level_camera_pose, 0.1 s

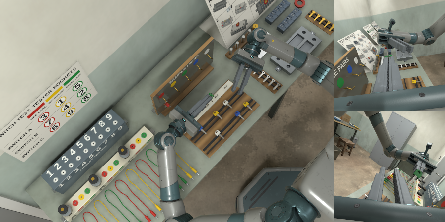R 163 1580 666, -38 5 -92, -86 -38 34, 20. L 40 1560 624, 67 15 73, 73 4 -68, 1. Base. Camera 1813, -8 94 34, 100 8 0
R541895416462505408414462534020 L510890406567515573573504432001 B500500500

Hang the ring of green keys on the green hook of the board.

R547903419473536411411456509020 L509894410558547567573506432000
